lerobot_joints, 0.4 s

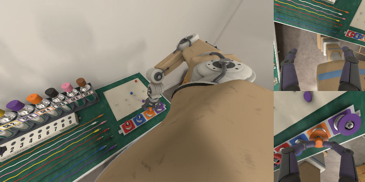R joints 75 67 -117 131 -60 -31 -74, 194 -360 69, 0 0 -100, -74 -67 0, 16, tips 0 -18 130, 0 15 131. L joints 141 25 -98 114 -84 48 -91, 294 182 448, 0 0 -100, 0 -100 0, 126, tips 0 75 146, 0 -74 147. Torso joints 556. Base. Head -49 51. Camera 67 -60 665, 41 -48 -77, -76 -65 0
{"right_j1.pos": 75.2, "right_j2.pos": 66.5, "right_j3.pos": -117.2, "right_j4.pos": 131.4, "right_j5.pos": -60.4, "right_j6.pos": -31.1, "right_j7.pos": -74.0, "right_grip.pos": 13, "right_thumb_x.pos": 0.0, "right_thumb_y.pos": -17.8, "right_thumb_z.pos": 130.0, "right_index_x.pos": 0.0, "right_index_y.pos": 15.1, "right_index_z.pos": 131.2, "left_j1.pos": 141.4, "left_j2.pos": 25.2, "left_j3.pos": -97.8, "left_j4.pos": 114.4, "left_j5.pos": -83.9, "left_j6.pos": 47.6, "left_j7.pos": -91.4, "left_grip.pos": 100, "left_thumb_x.pos": 0.0, "left_thumb_y.pos": 74.6, "left_thumb_z.pos": 146.0, "left_index_x.pos": 0.0, "left_index_y.pos": -74.0, "left_index_z.pos": 146.6, "t1.pos": 556.3, "forward.pos": 0.0, "left.pos": 0.0, "turn_left.pos": 0.0, "pan.pos": -49.3, "tilt.pos": 50.6}

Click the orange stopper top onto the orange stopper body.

{"right_j1.pos": 74.8, "right_j2.pos": 66.4, "right_j3.pos": -117.3, "right_j4.pos": 131.1, "right_j5.pos": -60.0, "right_j6.pos": -31.4, "right_j7.pos": -74.2, "right_grip.pos": 24, "right_thumb_x.pos": 0.0, "right_thumb_y.pos": -27.3, "right_thumb_z.pos": 129.5, "right_index_x.pos": 0.0, "right_index_y.pos": 25.1, "right_index_z.pos": 131.3, "left_j1.pos": 141.4, "left_j2.pos": 25.1, "left_j3.pos": -97.8, "left_j4.pos": 114.4, "left_j5.pos": -83.9, "left_j6.pos": 47.6, "left_j7.pos": -91.4, "left_grip.pos": 100, "left_thumb_x.pos": 0.0, "left_thumb_y.pos": 74.6, "left_thumb_z.pos": 146.0, "left_index_x.pos": 0.0, "left_index_y.pos": -74.0, "left_index_z.pos": 146.6, "t1.pos": 556.3, "forward.pos": 0.0, "left.pos": 0.0, "turn_left.pos": 0.0, "pan.pos": -49.3, "tilt.pos": 50.6}
